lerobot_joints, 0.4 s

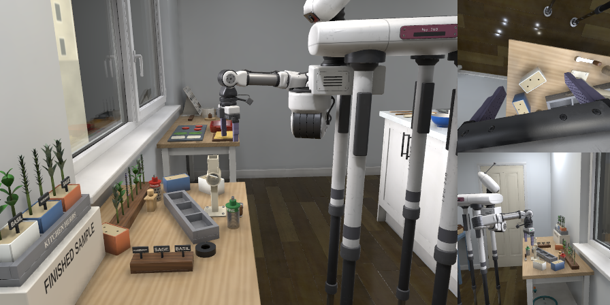R joints 102 103 -74 127 110 -95 -3, 532 -211 231, -1 0 -100, -51 86 1, 110. Torso joints 664. Base. Camera 320 1207 539, 15 -96 -25, -99 -15 -3
{"j1.pos": 101.9, "j2.pos": 103.1, "j3.pos": -74.2, "j4.pos": 127.0, "j5.pos": 110.2, "j6.pos": -94.6, "j7.pos": -3.0, "grip.pos": 100, "t1.pos": 664.3, "forward.pos": 0.0, "left.pos": 0.0, "turn_left.pos": 0.0}

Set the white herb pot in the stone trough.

{"j1.pos": 90.1, "j2.pos": 96.5, "j3.pos": -87.5, "j4.pos": 122.7, "j5.pos": 97.2, "j6.pos": -88.8, "j7.pos": -16.8, "grip.pos": 100, "t1.pos": 664.0, "forward.pos": -0.2, "left.pos": -0.2, "turn_left.pos": 0.0}
